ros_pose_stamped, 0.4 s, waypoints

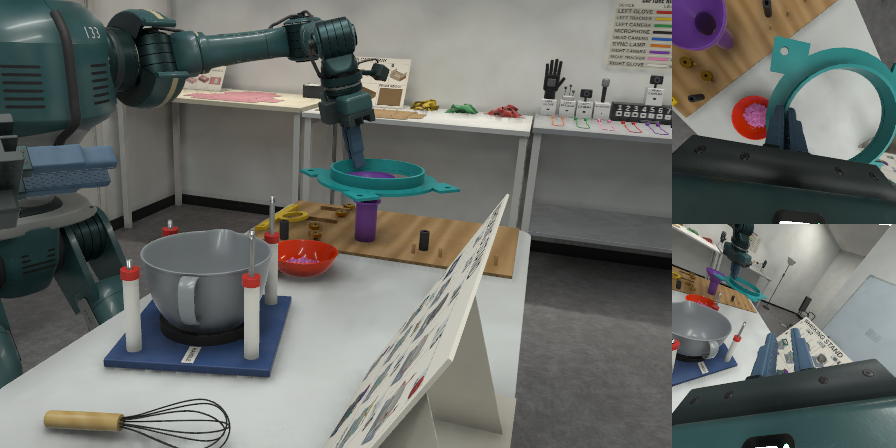R 568 -218 307, 24 97 -1, 69 -16 71, 20. L 456 350 223, 11 23 -97, 88 -47 -1, 4. Base. Camera 1096 -540 439, -58 76 -29, 79 62 4
right_pose: {position: {x: 0.5684, y: -0.2178, z: 0.3071}, orientation: {x: -0.350, y: -0.618, z: -0.678, w: 0.189}}
right_gripper: {position: 0.0197}
left_pose: {position: {x: 0.4564, y: 0.3498, z: 0.2228}, orientation: {x: -0.850, y: -0.511, z: -0.109, w: 0.070}}
left_gripper: {position: 0.0038}
base: {forward: 0.0000, left: 0.0000, turn_left: 0.000}

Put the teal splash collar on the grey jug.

right_pose: {position: {x: 0.5684, y: -0.2177, z: 0.3073}, orientation: {x: -0.351, y: -0.618, z: -0.678, w: 0.188}}
left_pose: {position: {x: 0.4276, y: 0.2025, z: 0.2434}, orientation: {x: -0.919, y: -0.372, z: -0.119, w: 0.051}}
left_gripper: {position: 0.0003}
